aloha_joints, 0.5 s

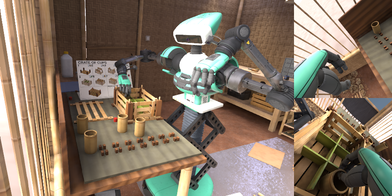R joints 82 86 -81 121 118 -63 -60, 376 -239 110, 0 1 -100, 8 100 1, 0, tips 16 44 123, 21 57 123, 3 56 126, -10 40 66, -21 39 60. L joints -22 80 70 120 89 -95 21, 385 406 335, 0 0 -100, -100 1 0, 24, tips 15 -27 125, 23 -67 125, 6 -66 125, -10 -40 66, -21 -39 59. Torso joints 241. Base. Camera 870 859 512, -48 -81 -32, -87 49 8
[-0.390, 1.403, 1.223, 2.102, 1.548, -1.652, 0.363, 0.25, 0.015, -0.027, 0.125, 0.023, -0.067, 0.125, 0.006, -0.066, 0.125, -0.010, -0.040, 0.066, -0.021, -0.039, 0.059, 1.429, 1.494, -1.415, 2.104, 2.053, -1.098, -1.045, 0.00, 0.016, 0.044, 0.123, 0.021, 0.057, 0.123, 0.003, 0.056, 0.126, -0.010, 0.040, 0.066, -0.021, 0.039, 0.060, 0.241, 0.000, 0.000, 0.000]

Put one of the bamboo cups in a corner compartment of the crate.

[-0.390, 1.404, 1.223, 2.102, 1.548, -1.652, 0.363, 0.25, 0.015, -0.027, 0.125, 0.023, -0.066, 0.125, 0.006, -0.066, 0.125, -0.010, -0.040, 0.066, -0.021, -0.039, 0.059, 1.430, 1.494, -1.414, 2.105, 2.052, -1.099, -1.042, 0.05, 0.016, 0.040, 0.123, 0.022, 0.060, 0.123, 0.002, 0.059, 0.127, -0.010, 0.040, 0.066, -0.021, 0.040, 0.060, 0.241, 0.000, 0.000, 0.000]
